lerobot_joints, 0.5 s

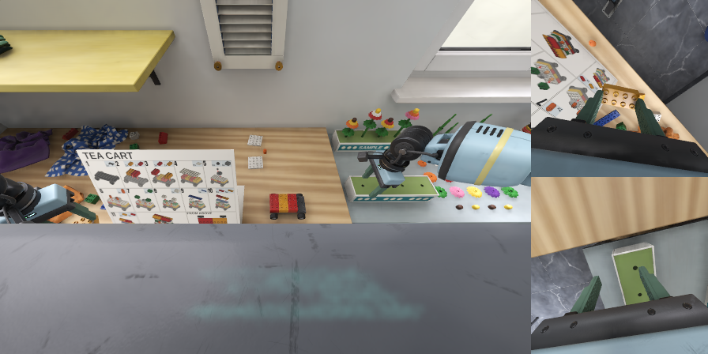R joints 97 61 -110 100 -98 65 131, 437 -368 82, 0 1 -100, 100 1 0, 67. L joints 53 104 -63 124 -94 65 -123, 271 499 166, 1 0 -100, -55 83 0, 57. Torso joints 491. Base. Head 0 57. Camera 118 0 622, 54 0 -84, 0 -100 0
{"right_j1.pos": 97.1, "right_j2.pos": 61.4, "right_j3.pos": -109.7, "right_j4.pos": 100.3, "right_j5.pos": -98.1, "right_j6.pos": 65.2, "right_j7.pos": 130.6, "right_grip.pos": 61, "left_j1.pos": 53.2, "left_j2.pos": 104.0, "left_j3.pos": -62.8, "left_j4.pos": 123.9, "left_j5.pos": -93.9, "left_j6.pos": 64.9, "left_j7.pos": -122.8, "left_grip.pos": 52, "t1.pos": 491.4, "forward.pos": 0.0, "left.pos": 0.0, "turn_left.pos": 0.0, "pan.pos": 0.0, "tilt.pos": 57.0}

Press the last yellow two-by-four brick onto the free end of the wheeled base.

{"right_j1.pos": 97.1, "right_j2.pos": 61.4, "right_j3.pos": -109.7, "right_j4.pos": 100.2, "right_j5.pos": -98.1, "right_j6.pos": 65.2, "right_j7.pos": 130.6, "right_grip.pos": 61, "left_j1.pos": 56.7, "left_j2.pos": 86.2, "left_j3.pos": -50.2, "left_j4.pos": 136.4, "left_j5.pos": -97.6, "left_j6.pos": 86.6, "left_j7.pos": -86.3, "left_grip.pos": 38, "t1.pos": 491.3, "forward.pos": -0.1, "left.pos": -0.1, "turn_left.pos": 0.0, "pan.pos": 0.1, "tilt.pos": 56.8}
